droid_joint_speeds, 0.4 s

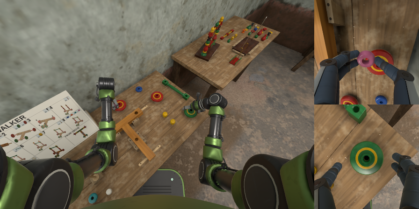R joints 14 5 102 44 -96 78, 554 -248 72, 34 0 -94, 0 -100 0, 109, tips 0 -64 145, 12 62 147, -12 62 147. L joints 5 16 96 -19 -88 -151, 565 294 102, -18 -6 -98, 76 62 -18, 31, tips 0 24 145, 12 -23 146, -12 -24 146. Torso joints 589. Base. Head 0 57. Camera 104 0 841, 54 0 -84, 0 -100 0

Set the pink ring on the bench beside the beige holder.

[0.00, 0.00, 0.00, 0.00, 0.00, 0.00, 0.13, 0.000, 0.000, 0.000, 0.000, 0.000, 0.000, 0.000, 0.000, 0.000, -0.44, -0.26, 0.48, -0.15, -0.25, 0.20, 0.88, 0.000, 0.000, 0.000, 0.000, 0.000, 0.000, 0.000, 0.000, 0.000, 0.000, 0.000, 0.000, 0.000, 0.00, 0.00]
